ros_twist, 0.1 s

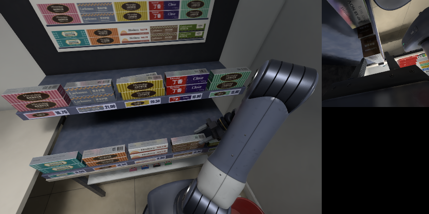R 343 -118 100, 1 77 -64, -100 1 0, 55. Base. Head -10 46. Camera 20 138 694, 69 -12 -72, -17 -99 0

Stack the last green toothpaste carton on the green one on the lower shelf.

twist: {linear: {x: -0.002, y: 0.029, z: 0.212}, angular: {x: -0.14, y: -0.07, z: -0.12}}
gripper: {position: 0.055}
cmd_vel: {linear: {x: 0.000, y: 0.000}, angular: {z: 0.00}}
head: {pan: 0.00, tilt: 0.00}
